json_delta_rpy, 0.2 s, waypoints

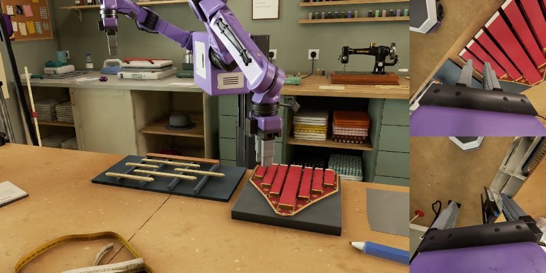R 487 41 314, 0 0 -100, 0 100 0, 94. L 122 703 65, -1 0 -100, -2 100 0, 26. Camera 455 1491 408, -21 -93 -31, -97 23 -3

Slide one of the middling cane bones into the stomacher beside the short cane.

{"right": {"position": {"x": 0.1, "y": -0.3, "z": -0.1}}, "left": {"position": {"x": 35.3, "y": -6.5, "z": -2.2}, "rotation": {"roll": 0.1, "pitch": -0.2, "yaw": -11.3}}}
